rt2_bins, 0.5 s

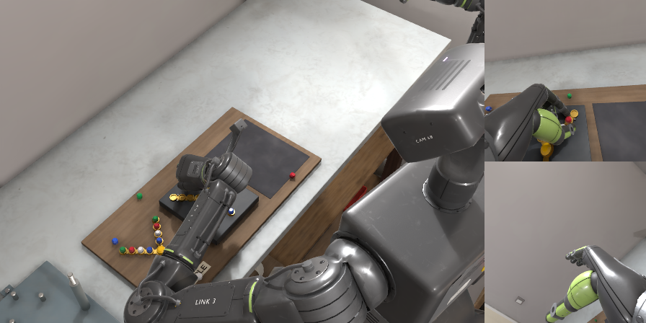R 369 -256 488, 30 95 6, 95 -30 7, 96, tips 15 -12 123, 21 106 124, 4 106 125, -13 107 122, -28 104 102. L 515 83 49, 23 -38 -89, -86 -51 0, 7, tips 17 -30 125, 16 -61 126, 7 -44 68, -10 -41 60, -21 -41 55. Camera -157 536 1093, 48 -41 -78, -65 -76 0

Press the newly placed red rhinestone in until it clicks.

0 128 128 128 128 128 128 0 128 128 128 128 128 128 128 128 128 128 128 128 128 128 128 128 127 136 143 138 128 237 127 124 128 129 129 128 127 128 132 128 129 132 128 128 131
